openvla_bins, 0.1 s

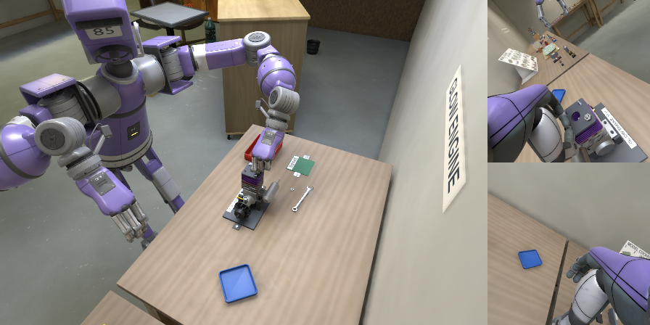R -256 128 654, 0 74 68, 78 42 -46, 69, tips 15 5 125, 21 89 125, 4 89 126, -12 89 122. L 55 22 919, 2 74 68, 49 -59 64, 0, tips 19 -36 106, 18 -56 108, 6 -45 63, -10 -43 55. Base. Camera 796, -1 -74 -68

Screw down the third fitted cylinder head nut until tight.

128 128 128 128 128 128 184 128 128 128 128 128 128 128 128 128 128 128 128 127 128 128 128 159 156 0 128 128 128 128 128 128 128 128 128 128 128 128 128 128 128
